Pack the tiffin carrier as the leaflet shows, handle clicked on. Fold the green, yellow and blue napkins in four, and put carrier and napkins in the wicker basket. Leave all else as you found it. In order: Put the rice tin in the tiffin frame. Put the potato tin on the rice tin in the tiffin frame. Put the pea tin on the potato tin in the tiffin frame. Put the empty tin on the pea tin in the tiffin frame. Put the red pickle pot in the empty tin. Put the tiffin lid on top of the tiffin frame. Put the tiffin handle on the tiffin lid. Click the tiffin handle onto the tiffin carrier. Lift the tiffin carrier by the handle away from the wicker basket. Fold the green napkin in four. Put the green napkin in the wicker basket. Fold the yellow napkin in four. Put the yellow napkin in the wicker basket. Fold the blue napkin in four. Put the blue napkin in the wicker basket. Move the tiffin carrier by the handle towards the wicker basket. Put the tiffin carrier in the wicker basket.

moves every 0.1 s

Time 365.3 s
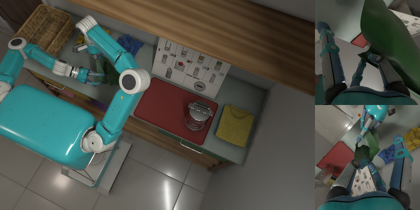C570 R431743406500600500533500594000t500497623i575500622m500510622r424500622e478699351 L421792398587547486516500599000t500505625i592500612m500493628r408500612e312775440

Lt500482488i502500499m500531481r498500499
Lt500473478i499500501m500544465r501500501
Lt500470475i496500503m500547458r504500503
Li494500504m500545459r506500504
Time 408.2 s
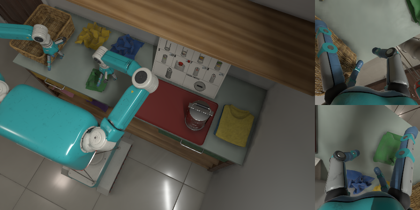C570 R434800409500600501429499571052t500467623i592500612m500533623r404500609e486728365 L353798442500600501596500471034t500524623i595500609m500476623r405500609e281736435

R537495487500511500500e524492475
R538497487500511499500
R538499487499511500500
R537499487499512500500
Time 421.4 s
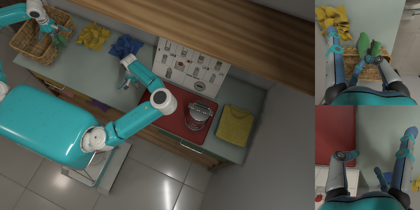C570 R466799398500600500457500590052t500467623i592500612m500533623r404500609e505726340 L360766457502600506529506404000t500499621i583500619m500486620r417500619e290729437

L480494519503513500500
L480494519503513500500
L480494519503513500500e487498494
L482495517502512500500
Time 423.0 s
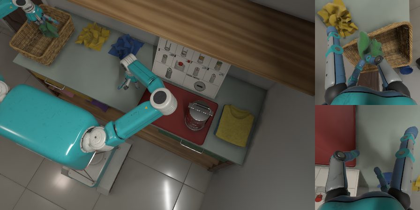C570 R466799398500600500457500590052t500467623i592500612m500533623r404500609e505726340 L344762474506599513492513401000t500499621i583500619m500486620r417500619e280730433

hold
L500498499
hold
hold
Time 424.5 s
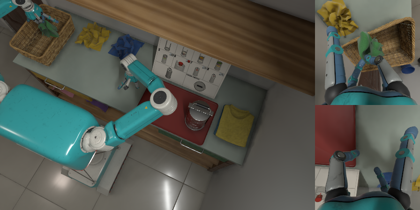C570 R466799398500600500457500590052t500467623i592500612m500533623r404500609e505726340 L342762477506599514489515402000t500499621i583500619m500486620r417500619e280730433

L489498519505506500500
L487499522505507500500
L485499524505508500500
L486498524505508500500
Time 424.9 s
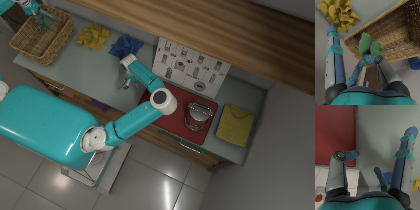C570 R466799398500600500457500590052t500467623i592500612m500533623r404500609e505726340 L337762487508598520479521405000t500499621i583500619m500487620r417500619e279731432

L486498524506507500500
L486498523505507500500
L485499524505508500500
L487499524505508500500
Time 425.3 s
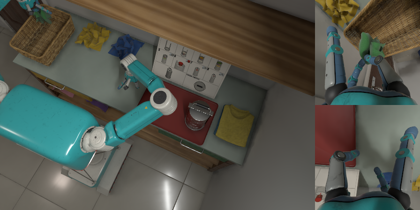C570 R466799398500600500457500590052t500467623i592500612m500533623r404500609e505726340 L331762498511596526468528409000t500499621i583500619m500487620r417500619e279733433

L489500524506507500500
L493502523506507499500
L498505523505504499500
L502507523504501499500
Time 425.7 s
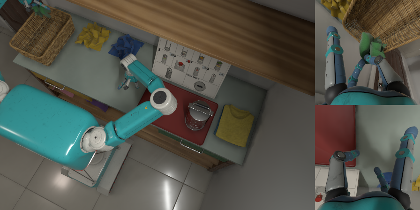C570 R466799398500600500457500590052t500467623i592500612m500533623r404500609e505726340 L329764508515594532461535415000t500499621i583500619m500486620r417500619e281735434

L506510521504500499500
L507512519505500498500
L506515516504500498500
L505518512503500499500
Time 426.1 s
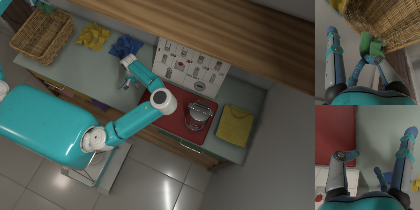C570 R466799398500600500457500590052t500467623i592500612m500533623r404500609e505726340 L332769517517591537461541417000t500499621i583500619m500486620r417500619e286738437

L504522507
L502524504
L500523501
L500520500
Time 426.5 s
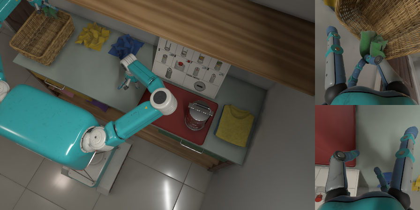C570 R466799398500600500457500590052t500467623i592500612m500533623r404500609e505726340 L333780520517591538461542418000t500499621i583500619m500486620r417500619e287743438

L500516499
L500513499
L499510499
L499507499
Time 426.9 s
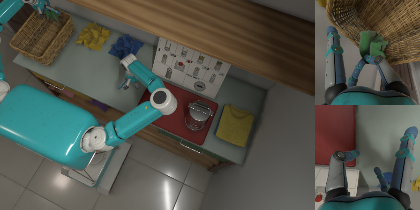C570 R466799398500600500457500590052t500467623i592500612m500533623r404500609e505726340 L333787520517591538461542418000t500499621i583500619m500486620r417500619e286746438

hold
L500499499
hold
hold
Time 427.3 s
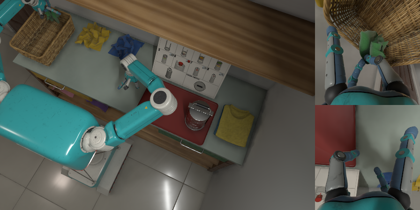C570 R466799398500600500457500590052t500467623i592500612m500533623r404500609e505726340 L333788520517591538461542418000t500499621i583500619m500486620r417500619e286746438

hold
hold
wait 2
L500501499
L501503500
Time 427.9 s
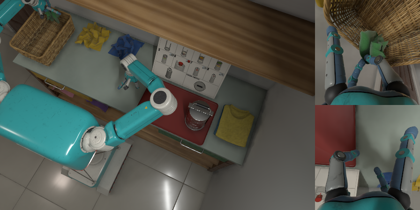C570 R466799398500600500457500590052t500467623i592500612m500533623r404500609e505726340 L333788520517591538461542418000t500499621i583500619m500486620r417500619e286746438

L501507500500500499500
L501509499
L501512498
L500514497
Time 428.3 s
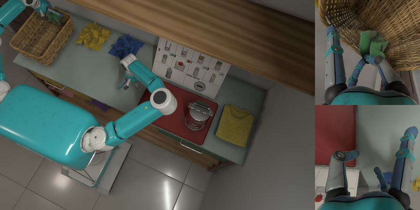C570 R466799398500600500457500590052t500467623i592500612m500533623r404500609e505726340 L333793520518591538462542418000t500499621i583500619m500486620r417500619e286748438

L499514496501500499500
L497513493
L496512491
L495511490501500500500
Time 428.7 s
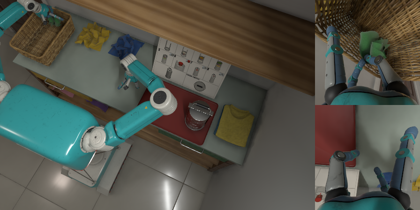C570 R466799398500600500457500590052t500467623i592500612m500533623r404500609e505726340 L333799518519590539462543418000t500499621i583500619m500486620r417500619e282751437

L495511489502500499500
L495512489e486498492
L495511489501500499500e488498493
L495510488e488501493
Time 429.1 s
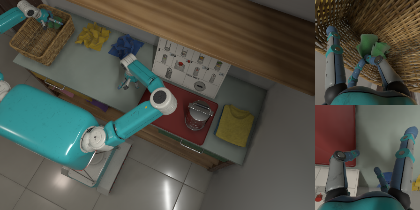C570 R466799398500600500457500590052t500467623i592500612m500533623r404500609e505725341 L331804514520589541463545419000t500499621i583500619m500486620r417500619e276751434

L495511488501500500500
L494510488
L495509487501500499500
L494510487
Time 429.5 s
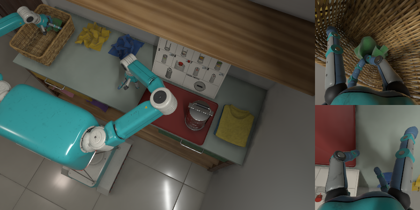C570 R466799398500600500457500590052t500467623i592500612m500533623r404500609e505725341 L328810509520588542463547420000t500499621i583500619m500486620r417500619e271752431

L494510487501500499500
L494510488
L495509487501500500500
L495509487501500500500
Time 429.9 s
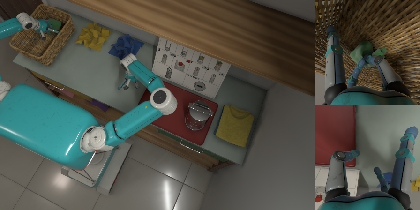C570 R466799398500600500457500590052t500467623i592500612m500533623r404500609e505725341 L326815503520588544464548420000t500499621i583500619m500486620r417500619e267752428

L495509487
L494509487501500500500
L494509487
L494509487501500499500
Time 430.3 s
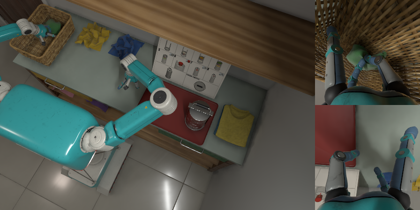C570 R466799398500600500457500590052t500467623i592500612m500533623r404500609e505725341 L324819498521587545464549421000t500499621i583500619m500486620r417500619e263752425

L494507488
L495506489
L496505491
L497504492
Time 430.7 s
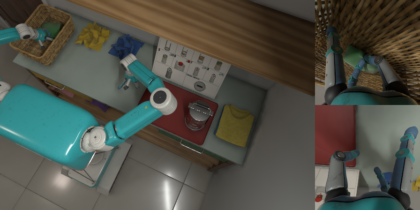C570 R466799398500600500457500590052t500467623i592500612m500533623r404500609e505725341 L322823494521587545464550421000t500499621i583500619m500486620r417500619e260752423

L498502494
L498501496
hold
hold
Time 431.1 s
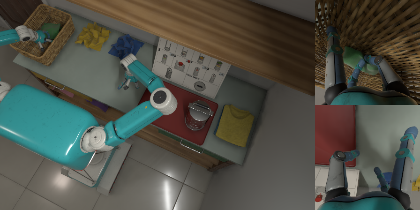C570 R466799398500600500457500590052t500467623i592500612m500533623r404500609e505725341 L321824492521587545464550421000t500499621i583500619m500486620r417500619e259752422

hold
Lt500478481i502500498
Lt500485487i504500497m500525484r496500497
Lt500502497i509500493m500511496r491500494
Lt500515501i513500490m500499502r487500490
Lt500517502i514500489m500495503r487500490
Lt500516502m500492504r491500493
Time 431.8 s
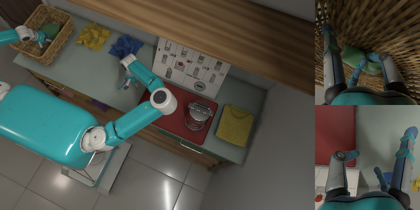C570 R466799398500600500457500590052t500467623i592500612m500533623r404500609e505725341 L321824492521587545464550421009t500510622i590500614m500488621r408500612e259752422

Lt500507501i506500495m500495502r497500497
Li503500497r499500499
Lt500500501i502500498r499500499
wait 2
Li503500497
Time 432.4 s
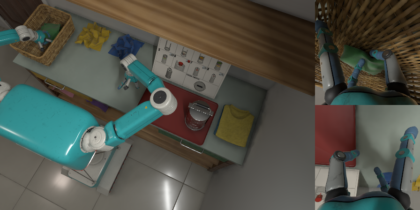C570 R466799398500600500457500590052t500467623i592500612m500533623r404500609e505725341 L321824492521587545464550421019t500516623i594500610m500483623r404500609e259752422

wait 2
L499498497t500502501
L497497494
L496494491
L496491490499500501500t500501500
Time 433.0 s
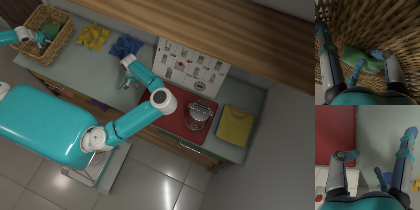C570 R466799398500600500457500590052t500467623i592500612m500533623r404500609e505725341 L320823490521587545464550421021t500518624i594500610m500483623r404500609e258751421

L497485492496500502500t500499499
L498479495494500503500
L499476498493500503500
L499476499492500504500
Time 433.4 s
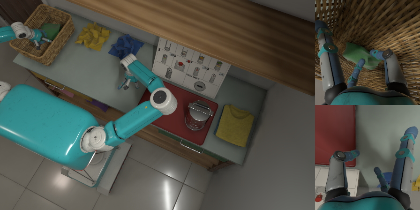C570 R466799398500600500457500590052t500467623i592500612m500533623r404500609e505725341 L319815488518591538462542418020t500517623i594500610m500483623r404500609e258747420

L500476500493500504500
L501476502493500503500
L502476504493500503500
L502476505493500503500
